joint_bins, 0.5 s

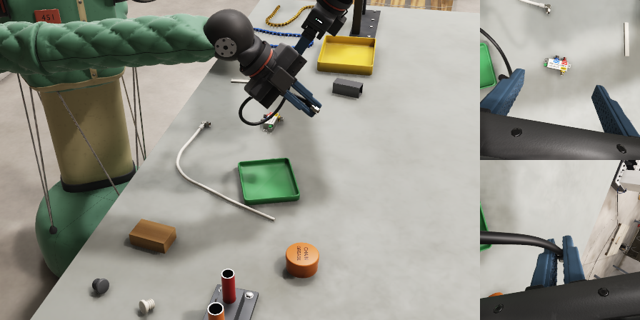R joints 97 -4 -86 60 -80 50 -119, 905 419 172, 23 68 -70, -13 73 67, 9. L joints -37 125 33 91 145 -91 69, 719 470 199, -31 -39 -87, -79 61 0, 85. Torso joints 507. Camera 1733 27 700, -78 23 -58, 31 95 -3

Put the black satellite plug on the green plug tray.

128 128 128 128 128 128 128 0 128 128 128 128 128 128 128 197 128
